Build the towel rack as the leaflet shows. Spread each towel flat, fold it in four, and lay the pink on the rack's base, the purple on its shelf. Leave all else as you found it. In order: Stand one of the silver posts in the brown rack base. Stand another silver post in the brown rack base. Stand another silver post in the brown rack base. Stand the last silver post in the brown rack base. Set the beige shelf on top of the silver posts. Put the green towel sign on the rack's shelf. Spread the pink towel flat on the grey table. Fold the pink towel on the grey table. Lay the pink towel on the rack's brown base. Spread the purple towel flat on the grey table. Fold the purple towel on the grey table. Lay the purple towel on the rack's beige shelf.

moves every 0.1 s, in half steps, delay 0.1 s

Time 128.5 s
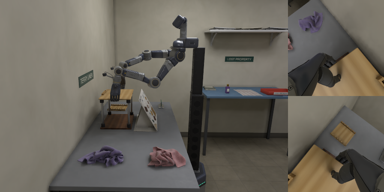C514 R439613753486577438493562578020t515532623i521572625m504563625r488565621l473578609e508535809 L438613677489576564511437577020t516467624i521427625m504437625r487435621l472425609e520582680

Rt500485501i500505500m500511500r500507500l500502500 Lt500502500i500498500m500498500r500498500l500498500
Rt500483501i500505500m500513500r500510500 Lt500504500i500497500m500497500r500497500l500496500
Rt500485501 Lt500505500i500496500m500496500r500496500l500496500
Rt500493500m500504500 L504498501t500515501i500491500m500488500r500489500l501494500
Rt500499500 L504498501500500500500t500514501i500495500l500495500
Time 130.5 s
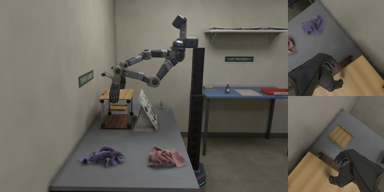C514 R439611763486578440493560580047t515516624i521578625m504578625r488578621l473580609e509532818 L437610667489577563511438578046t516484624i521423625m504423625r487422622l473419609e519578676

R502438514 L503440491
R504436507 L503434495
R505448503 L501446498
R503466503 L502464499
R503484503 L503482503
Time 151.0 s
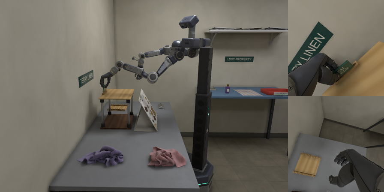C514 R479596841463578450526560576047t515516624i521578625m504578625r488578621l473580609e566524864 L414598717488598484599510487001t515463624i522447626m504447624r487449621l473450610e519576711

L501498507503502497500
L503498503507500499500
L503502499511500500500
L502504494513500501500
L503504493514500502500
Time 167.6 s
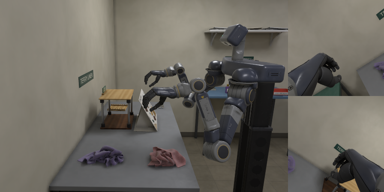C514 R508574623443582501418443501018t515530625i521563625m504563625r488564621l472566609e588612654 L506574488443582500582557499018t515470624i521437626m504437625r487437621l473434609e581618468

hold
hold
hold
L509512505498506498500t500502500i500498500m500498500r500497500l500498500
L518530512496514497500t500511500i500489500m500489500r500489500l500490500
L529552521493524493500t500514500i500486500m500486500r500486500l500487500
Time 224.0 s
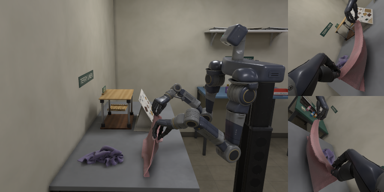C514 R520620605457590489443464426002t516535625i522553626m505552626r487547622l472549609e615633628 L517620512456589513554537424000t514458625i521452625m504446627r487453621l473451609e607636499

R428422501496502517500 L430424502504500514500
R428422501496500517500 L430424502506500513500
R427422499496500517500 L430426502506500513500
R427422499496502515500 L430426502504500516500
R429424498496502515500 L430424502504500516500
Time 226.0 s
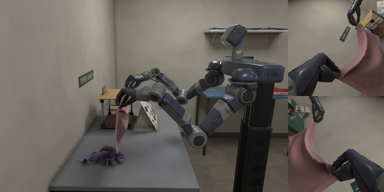C514 R474579605435574484455445430002t516536625i522553626m505552626r487548622l472549609e574604650 L472580514436575519542555428000t514458625i521452625m504446627r487453621l473451609e562613492

hold
R504498500
hold
L504498498
hold
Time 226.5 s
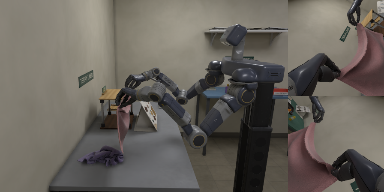C514 R474579605435574484455445430002t516536625i522553626m505552626r487548622l472549609e574604650 L471580514436575519542555428000t514458625i521452625m504446627r487453621l473451609e562613492

hold
hold
R508520499502500498500 L508518499500500498500
R514540498 L514540498
R520546498500500498500 L522548499500500498500
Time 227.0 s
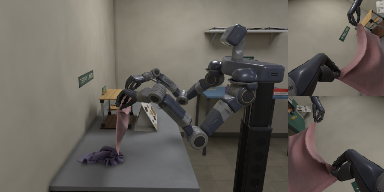C514 R475584605436575484454446430002t516536625i522553626m505552626r487548622l472549609e576607650 L473585514437575519543554428000t514458625i521452625m504446627r487453621l473451609e565615492

R526546499500500498500 L528546499500500496500
R532548500502500496500 L532548498498500496500
R538548499502500496500e538530495 L538550497498500496500
R544550499502500496500 L542550497499500494500
R546552500501500494500 L546552496499500494500
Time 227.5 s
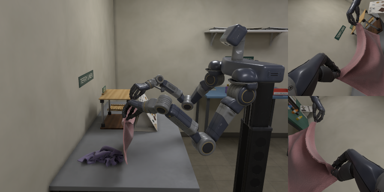C514 R483596605438577485452447430002t516536625i522553626m505552626r487548622l472549609e584614648 L481597513439578518545552427000t514458625i521452625m504446627r487453621l473451609e574622493

R550556498501500494500 L552554496497500494500
R554556497503500494500 L554556497497500494500
R556558499503500492500 L556558497499500492500
R556558499501500492500 L556558497499500492500
R558558499501500492500 L558558497497500492500
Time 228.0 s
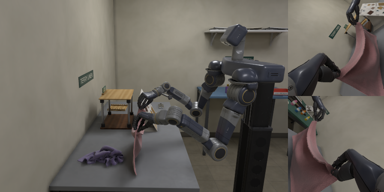C514 R499615605443581486448452429002t516536625i522553626m505552626r487548622l472549609e603628638 L497615513445582516548547426000t514458625i521452625m504446627r487453621l473451609e593633496

R560558499503500492500 L560560497497500490500
R562560498503498490500 L562560497497500490500
R562560498503498490500 L564560496497500490500
R562562498503500490500 L564560496497500490500
R563562500503500490500 L562560497497502490500
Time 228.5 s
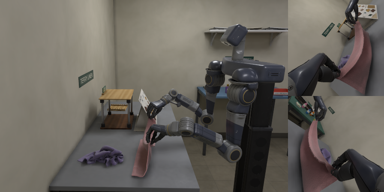C514 R514630605450586488445457428002t516536625i522553626m505552626r487548622l472549609e616635624 L512630512451586514552542425000t514458625i521452625m504446627r487453621l473451609e609636500

R562560498503500490500 L562562497497502490500
R562560498503500490500 L562562497499500490500
R563562500503500490500 L564560496499500490500
R563562500503500490500e510480402 L564560496497500490500
R563562500503498490500e506476415 L562560498497500490500
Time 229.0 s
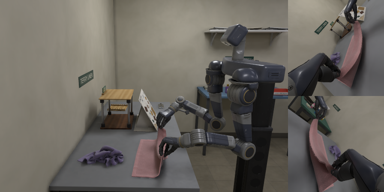C514 R532648605457590490441464427002t516535625i522553626m505552626r487547622l472549609e625635593 L530648511459590512555535424000t514458625i521452625m504446627r487453621l473451609e628636506

R563560500503498490500e506476431 L562560499497500490500
R561558501503500490500 L560558499497500490500
R557552501503500490500 L556552497497500490500
R550540500503500490500 L550542496497500490500
R542532501503500490500 L544530497497500492500
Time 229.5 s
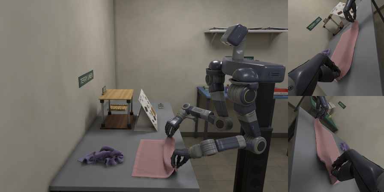C514 R548664605466594491439471426002t516535625i522552626m505552626r487547622l472549609e627628574 L546664510467594510558528423000t514458625i521452625m504446627r487453621l473451609e644630511

R537524504503500492500 L538524497497500494500
R535520504501500494500 L534520496499500494500
R532518502501500494500e498492484 L532518496499500492500
R530518500501500494500e496494486 L530516498497500492500
R523512503501500494500e499496492 L524512497
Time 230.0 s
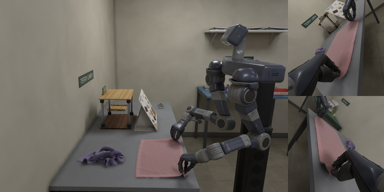C514 R558670605472596493437476426002t516535625i522552626m505552626r487547622l472549609e628625569 L556670509474596508560523423000t514458625i521452625m504446627r487453621l473451609e651627514

R514508502 L516508498500500498500
R508504501
hold
hold
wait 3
R500498502
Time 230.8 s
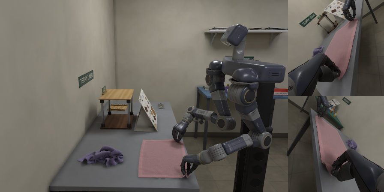C514 R561672605474596493437478426002t516535625i522552626m505552626r487547622l472549609e628625567 L559672509475597507560521423000t514458625i521452625m504446626r487453621l473451609e653626515

hold
hold
R500500500
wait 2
Rt501519493i498488495m500495497r500501500l500501500 Lt503481493i499508497m500507497r500498500l499498500
Rt500505497i499501499m499506499r500510501l496511502 Lt502497498i500492502m500495499r499488502l497489502
R502500502t499487500i500522502m499520501r499526501l498524502 Lt501518500i501475503m500483500r499476502l498476502
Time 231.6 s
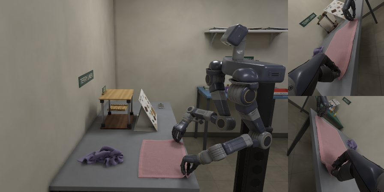C514 R561672606474596493436478426002t516535625i522553626m505552626r487549622l472550609e628625568 L559672509475597507560521423000t513458625i521452625m503446627r487452621l472450609e653626515

Rt499478500i499526499m500522500r500526501l500526500 Lt501530500i501468501m501475499r500470501l501470500
Rt499478501i499522499r501521499 Li500475498m501478498r501480499
Rt500488500m500511499l502509499 Lt500514499i499482495m501486498l502490498
Rr501505499l502506499 Li499495498m500496499r501497499l501497499
Lm500500501r500498499
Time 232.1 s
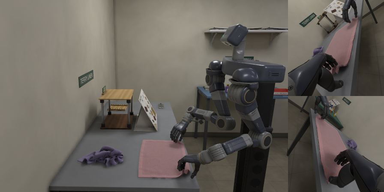C514 R561672606474596493437478426050t515513625i521580626m504578625r488580622l471579610e627625568 L559672509475597507560521423054t515486624i521417624m504417624r487421622l472418610e653626515

Rr500501500 Li500502501m500502501
Li500502501
L502500500m500501500
R504498502 L504500500m500501500
R506498501 L506500497
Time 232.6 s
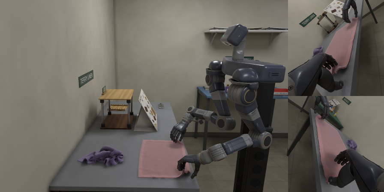C514 R561672606474596493437478426052t515513625i521581626m504580625r488581622l473582609e627625568 L559672509475597507560521423053t515487624i521419625m504419625r487419621l473418609e653626515

R506500501
R504500503 L504498498
R504500503 L506498497
R504500503
R506500501 L506500499
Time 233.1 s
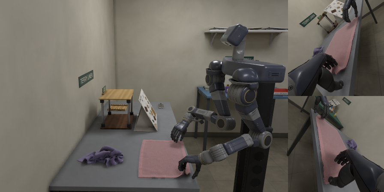C514 R562672607474596493436478426052t515513625i521581626m504580625r488581622l473582609e627625568 L560672508475597507560521423053t515487624i521419625m504420625r487419621l473418609e654625515

R506498501 L506500497
R506496503 L506498497
R506492503 L506490497
R506480503 L508478497
R509466505 L510466497
